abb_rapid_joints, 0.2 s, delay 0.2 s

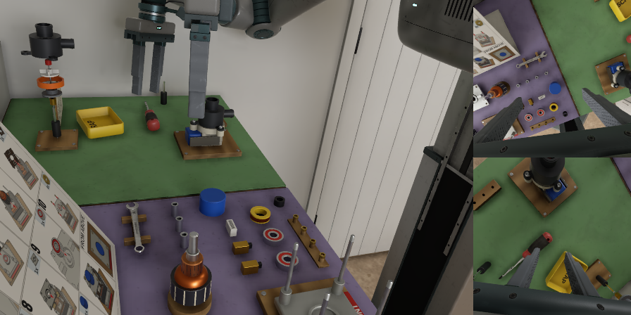R joints 25 49 -16 102 60 -101 71, 566 -432 110, 11 14 -98, 75 64 17, 54. L joints 94 10 -98 102 92 -82 77, 524 -58 238, 0 0 -100, -26 -96 0, 128. Torso joints 870. Base. Camera 683 579 484, -31 -82 -48, -95 30 10
T_ROB_R: MoveAbsJ [25.2,48.7,-16.4,101.6,60.2,-100.7,71.2], vmax, fine, tool0;
T_ROB_R: g_MoveTo 53.8;
T_ROB_L: MoveAbsJ [93.7,9.6,-98.1,101.8,92.0,-81.9,76.5], vmax, fine, tool0;
T_ROB_L: g_MoveTo 128.0;
Set_torso [870.2];
Set_base [0.0,0.0,0.0];

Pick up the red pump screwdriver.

T_ROB_R: MoveAbsJ [23.8,49.4,-16.5,95.7,57.3,-101.7,98.2], vmax, fine, tool0;
T_ROB_L: MoveAbsJ [93.7,9.6,-98.0,101.8,92.1,-82.0,76.5], vmax, fine, tool0;
